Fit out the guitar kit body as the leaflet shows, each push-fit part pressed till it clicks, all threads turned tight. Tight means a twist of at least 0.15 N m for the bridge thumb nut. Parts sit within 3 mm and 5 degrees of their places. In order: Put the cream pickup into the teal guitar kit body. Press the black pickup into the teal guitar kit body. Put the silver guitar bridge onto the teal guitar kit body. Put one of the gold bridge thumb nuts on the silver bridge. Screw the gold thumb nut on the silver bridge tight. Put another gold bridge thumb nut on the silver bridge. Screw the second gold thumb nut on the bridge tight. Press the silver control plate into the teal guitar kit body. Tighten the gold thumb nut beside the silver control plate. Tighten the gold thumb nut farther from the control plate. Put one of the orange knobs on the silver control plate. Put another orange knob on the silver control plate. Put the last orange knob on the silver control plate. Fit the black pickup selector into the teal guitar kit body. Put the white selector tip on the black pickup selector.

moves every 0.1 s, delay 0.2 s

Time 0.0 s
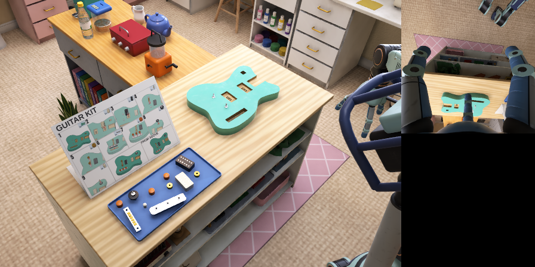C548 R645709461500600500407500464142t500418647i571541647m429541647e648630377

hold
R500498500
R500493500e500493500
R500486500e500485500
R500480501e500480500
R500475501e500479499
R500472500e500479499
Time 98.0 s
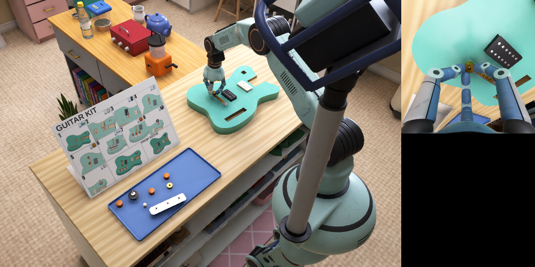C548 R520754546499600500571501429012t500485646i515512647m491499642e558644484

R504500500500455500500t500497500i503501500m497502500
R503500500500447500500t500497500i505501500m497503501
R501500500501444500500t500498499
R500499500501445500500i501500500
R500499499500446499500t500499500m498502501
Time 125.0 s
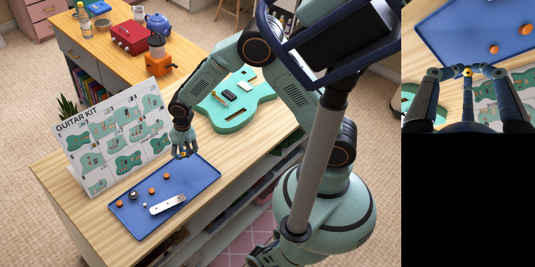C548 R491749454499600500401499515016t500484646i513507646m486508646e543618437

R527498547501465499500
R527498547501465500500
R527497546501465500500
R528497547501465499500
R527497547501465499500
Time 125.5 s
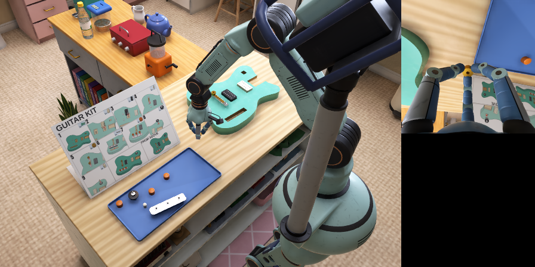C548 R505747479499600499412499452016t500484646i513508646m485507646e551617449

R526498547501465499500
R527498547501465500500
R528498547501465500500m512495494
R527497547501465499500
R527499547501465499500
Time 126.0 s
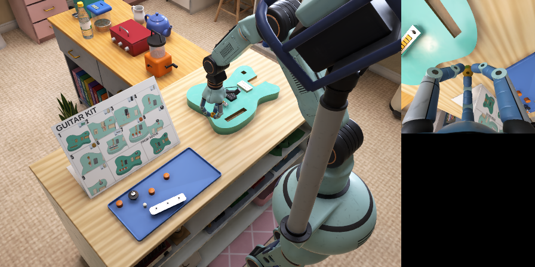C548 R520746505500600499460499408016t500484646i513508646m485507646e559619462

R526502544501467500500
R519508532501476500500
R510513517501487500500
R503513506501494499500
R500508501
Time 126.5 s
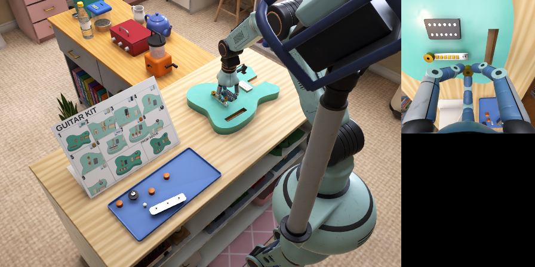C548 R534746528500600499518499402016t500484646i513508646m485508646e565625473

R499503500500500500500
R500501500
hold
hold
hold
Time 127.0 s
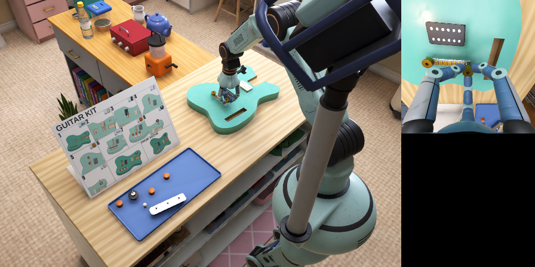C548 R534750530500600500523500403016t500484646i513508646m485508646e565628476

R500503502
R499505504
R499505503
R500503501
hold
hold
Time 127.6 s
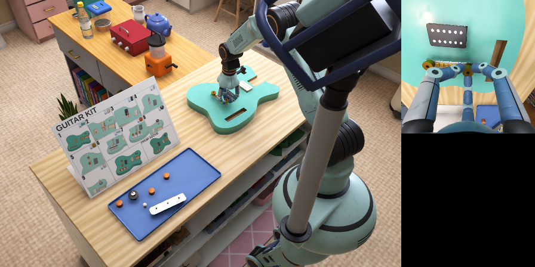C548 R534752531500600500523500403016t500484646i513508646m485508646e564629477

R500500500
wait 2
R500501500
R500502500
R500503500
R500503500
R500503500
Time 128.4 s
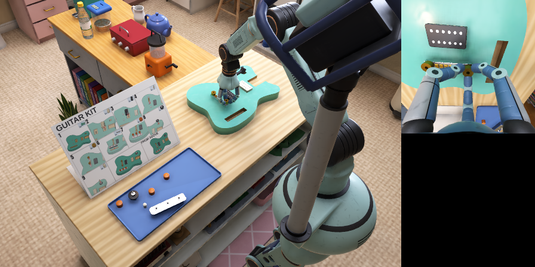C548 R534753531500600500523500403016t500484646i513508646m485508646e564630477

R500503500
R500502500
R500501500
Rt500508496m511494494
hold
R500501500500504500500
R500501499500523500500
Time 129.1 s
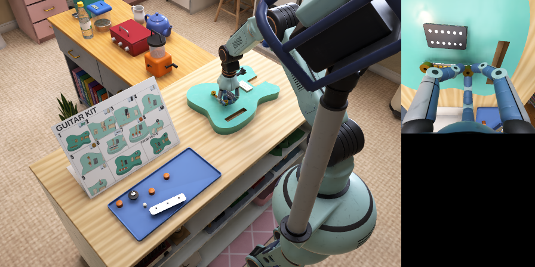C548 R534754531500600500523500403016t500484646i513508646m485508646e564631478

R500501499500543500500
R500501499500553500500
R500501499500555500500
R500501499500555500500
R499501499500555500500
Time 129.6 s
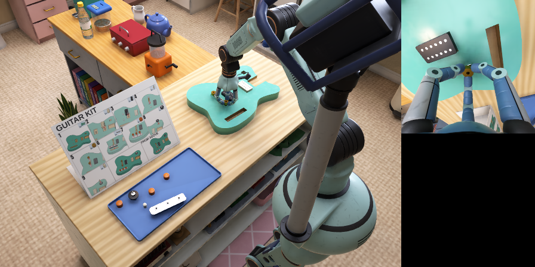C548 R534754531500600500470500405016t500484646i513507646m485508646e564631477

R499501499500555500500
R499501500500556501500i489497496m511493495
R499501500500556501500
R499501500499555500500
R499501500499555500500
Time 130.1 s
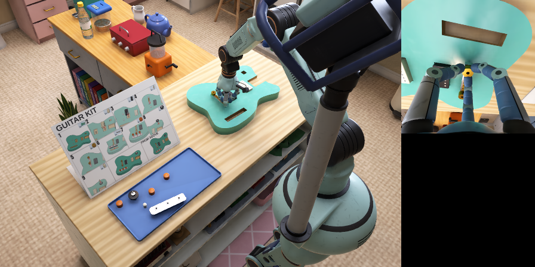C548 R534754531500600500403500477016t500484646i513507646m485508646e564630477

R499501500500556500500
R499501500500556500500
R499501501500554500500
R499501501500555500500
R499501501500556501500
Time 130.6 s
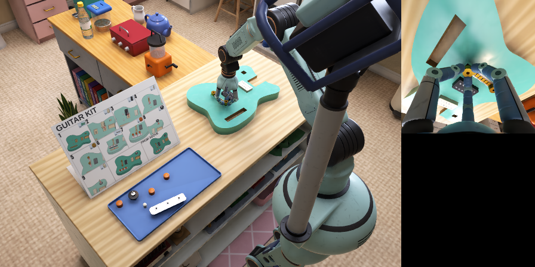C548 R534754531500600500430500572016t500484646i513508647m485508646e564631477

R500501501500556501500
R500501501500555500500
R500501501500555500500
R500501501500555500500
R500501501500555500500
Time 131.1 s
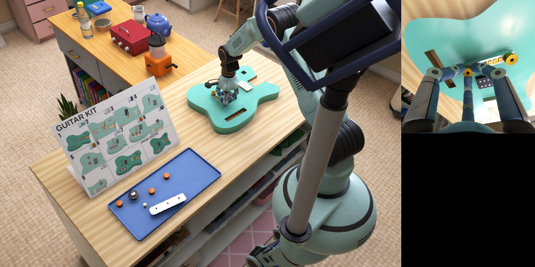C548 R534754531500600500526500597015t500484646i513507647m485508646e564631477

R500501501500554500500
R501501500500555501500
R501501500500555501500
R501501500500556500500
R501501500500556500500
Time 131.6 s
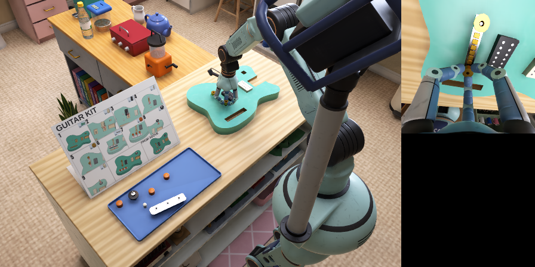C548 R534754532500600500596500528015t500484646i513507647m485508647e564631478

R500501500500555500500
R500501500500550500500
R500501500500532500500t499507497i489498495
R500501500500511500500
hold
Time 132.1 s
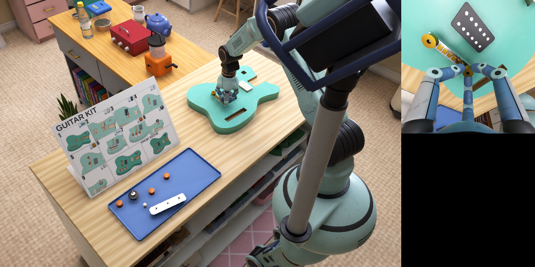C548 R534754532500600500574500433015t500484645i513507647m485509647e564631478

hold
R500501500500497500500t500503499i495499498m506496498
R500501500500490500500t500499500i500499500m501500500
R500501500500472500500t500498500i502501500m498501500
R499501499500455500500t500497500i503502500m497502500
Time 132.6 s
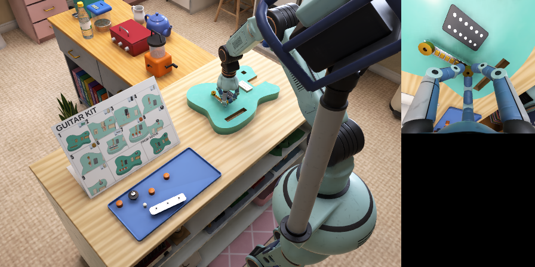C548 R534754532500600500568500426016t500484646i513508647m485508647e564631478

R499500499500446500500
R500499499500445500500t500498500
R500499500500445500500t500499500
R500499500500445500500t500501500
R500499500500446500500t500500501i502501500
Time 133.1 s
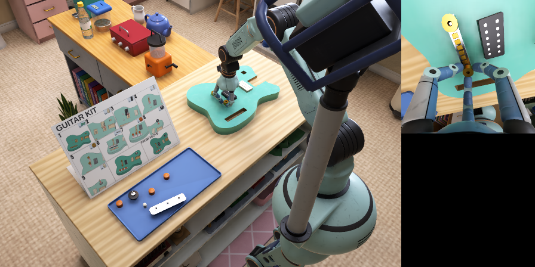C548 R534754531500600500600500496023t500481646i516510647m482510647e564631477

R500499500501445500500t500499501
R500499500501445500500i502501500
R500499499500445500500
R500500500500445499500t500499500
R500500500500445499500
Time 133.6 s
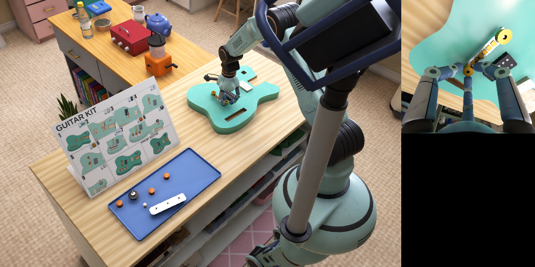C548 R534754531500600501555500584025t500480647i518511647m481510647e564630477

R500500500500445500500
R500500500500446500500
R500500501500446499500
R500500501500445499500
R500500500500445500500
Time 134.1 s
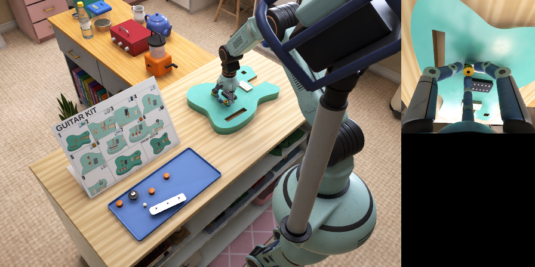C548 R534754531500600500457499590026t500479647i518511647m481510647e564630477

R500500500500445500500
R500500500500445500500
R500500500500445500500
R500500501501445499500
R500500501501445499500
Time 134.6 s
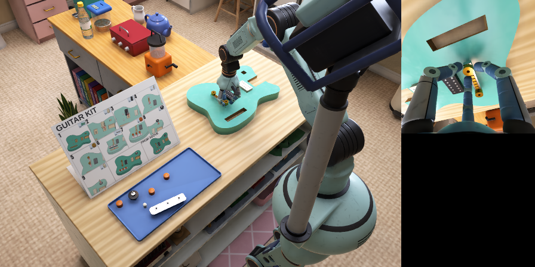C548 R534754531500600500400500510026t500479647i518511647m481510647e564630477

R500500500500445500500
R500501500500445500500
R500501500501445500500
R499501500501446499500
R499500500500445499500
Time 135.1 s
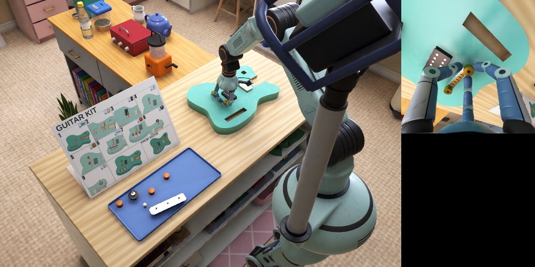C548 R534754532500600500441500420026t500479647i518511647m481510647e564630477

R499501499500449500500
R500501500500468500500
R501500500500488500500
hold
hold
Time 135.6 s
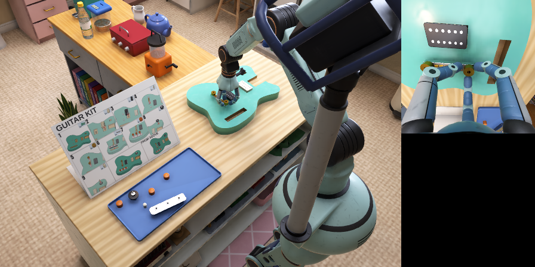C548 R534754531500600500524500403026t500479647i518511647m481510647e564631477

Rt500505500i495497500m505497500
hold
Rt500505500i495497500m505497500
Rt500505500i499499500m502500500
Rt500503498i495497497m505497497
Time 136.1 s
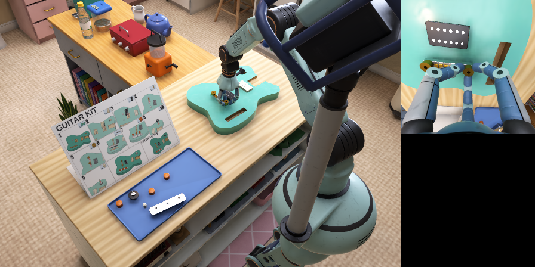C548 R534754531500600500526500403019t500483647i515509647m484508647e564631477

Rt500507496i490494494m511494494
Rt500510494i485491491m515491491
Rm515492492
R500499500500504500500
R500499500500523500500
R500500500500544500500
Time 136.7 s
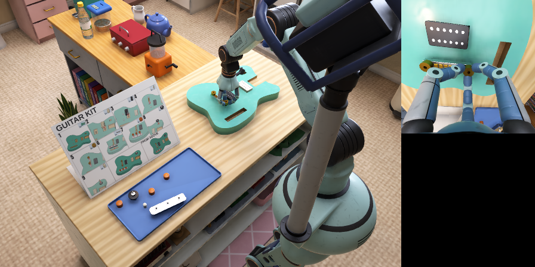C548 R534754531500600500525500403015t500485646i514508646m486507646e564631477

R500500500500553500500
R500499500500554500500
R501499500500556500500
R501500500500556501500
R501500500500556501500
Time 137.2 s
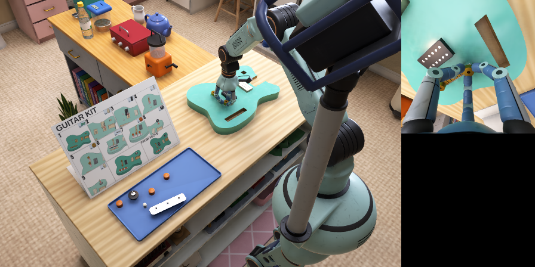C548 R534754531500600500445500416015t500485646i514508646m486507646e564631477

R500499500499556500500
R500500499499556500500
R500500499500555501500i485494492m513493493
R500500499500555501500
R500500499499555500500
